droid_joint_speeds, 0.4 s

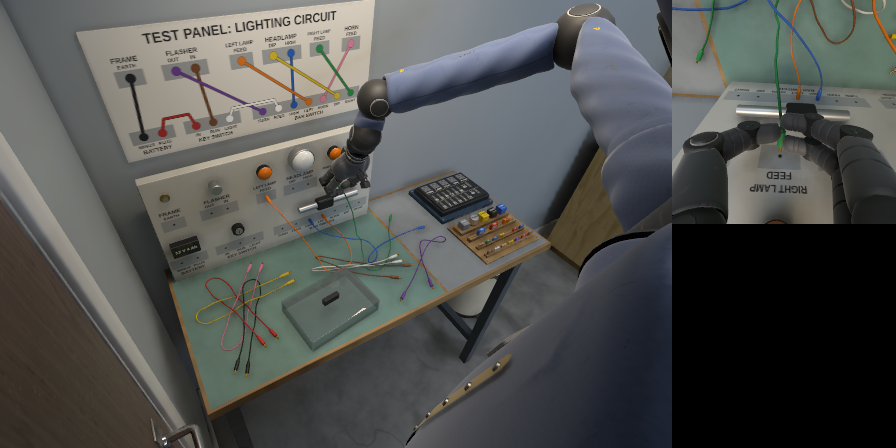R joints 103 51 -119 109 -59 -22 64, 825 -351 204, 42 -7 -90, 16 99 0, 0, tips 0 -15 159, 15 5 160, -15 9 161. Torso joints 875. Base. Camera 110 247 912, 57 -47 -68, -62 -79 3

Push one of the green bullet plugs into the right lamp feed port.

[-0.02, -0.01, 0.01, -0.04, 0.02, 0.02, -0.04, 1.00, 0.000, 0.004, -0.001, 0.000, -0.002, -0.001, 0.000, -0.005, -0.003, 0.000, 0.000, 0.000, 0.000]
